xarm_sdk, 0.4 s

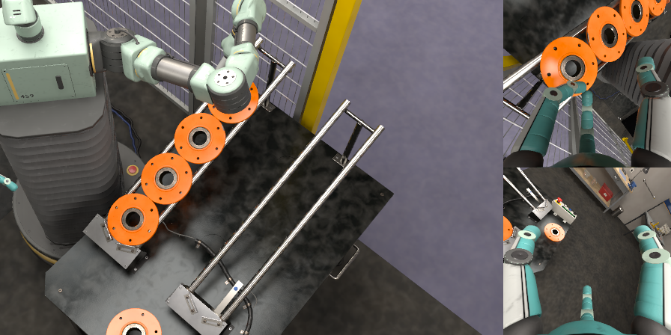R 472 -127 554, 69 53 -49, 68 -71 19, 142, tips 0 -82 147, 71 41 147, -71 41 147. L 59 523 388, 16 -19 -97, 56 -79 25, 54, tips 0 86 146, 9 -5 147, -8 -5 147. Base. Camera 1169 242 2052, -43 16 -89, 17 98 9
right.set_servo_cartesian([472.0, -126.9, 553.9, 158.6, -58.2, 62.0])
right.set_gripper_position(850)
right.move_thumb(0.0, -81.9, 146.7)
right.move_index(70.8, 40.8, 146.7)
right.move_middle(-70.8, 40.8, 146.7)
left.set_servo_cartesian([59.0, 523.1, 388.2, 165.7, -1.4, 35.9])
left.set_gripper_position(326)
left.move_thumb(0.0, 86.0, 145.7)
left.move_index(8.5, -4.9, 146.6)
left.move_middle(-8.5, -4.9, 146.7)
base.move(0.0, 0.0, 0.0)

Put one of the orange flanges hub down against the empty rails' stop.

right.set_servo_cartesian([472.2, -126.6, 553.8, 158.5, -58.2, 61.9])
right.move_thumb(0.0, -81.8, 146.7)
right.move_index(70.7, 40.7, 146.8)
right.move_middle(-70.7, 40.7, 146.8)
left.set_servo_cartesian([19.9, 596.0, 326.0, 163.8, -0.1, 39.3])
left.set_gripper_position(324)
left.move_thumb(0.0, 85.3, 145.6)
left.move_index(8.9, -5.3, 146.8)
left.move_middle(-8.9, -5.3, 146.8)
base.move(0.1, 0.0, 0.0)
